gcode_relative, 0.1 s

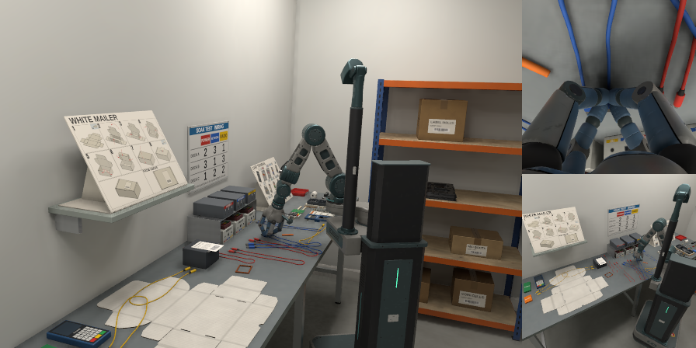R 252 455 21, 27 21 -94, 7 97 24, 5, tips 0 -9 155, 9 0 155, 0 15 157, -16 0 158. Base. Camera -1760 816 731, 97 -15 -20, -15 -99 3

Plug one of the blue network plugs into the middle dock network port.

G91 G1 X0.3 Y0.2 Z2.6 A0.0 B0.0 C0.0 S0.0
M100 (thumb) 0.0 1.4 -1.4
M100 (index) -1.2 0.0 -0.8
M100 (middle) 0.0 -1.0 -0.9
M100 (ring) 1.1 0.0 -0.8
